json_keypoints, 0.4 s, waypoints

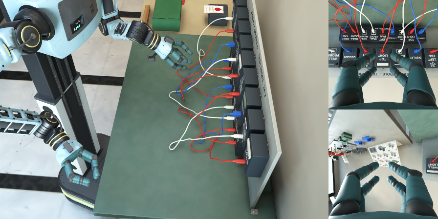R 353 -422 226, 87 -32 -37, 35 94 1, 18, tips 19 -17 131, 19 17 131, -19 17 131, -19 -17 131. L 451 148 272, 80 26 -54, -31 95 0, 29, tips 18 23 131, 19 -23 131, -19 -23 131, -19 23 131. Base. Camera 749 -775 1112, -25 59 -76, 92 39 0
{"right": {"points": [249.0, -382.9, 270.9, 346.8, -439.2, 225.9, 360.0, -403.8, 226.1], "thumb": [18.6, -16.7, 130.9], "index": [18.6, 17.3, 131.1], "middle": [-18.6, 17.0, 131.1], "ring": [-18.6, -17.0, 131.2]}, "left": {"points": [355.2, 116.9, 336.2, 443.8, 171.9, 271.8, 459.1, 125.0, 271.8], "thumb": [18.1, 22.6, 131.2], "index": [18.6, -22.9, 131.1], "middle": [-18.6, -23.1, 130.9], "ring": [-18.6, 23.0, 131.0]}, "base": [0.0, 0.0, 0.000]}

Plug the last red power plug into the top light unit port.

{"done": true}
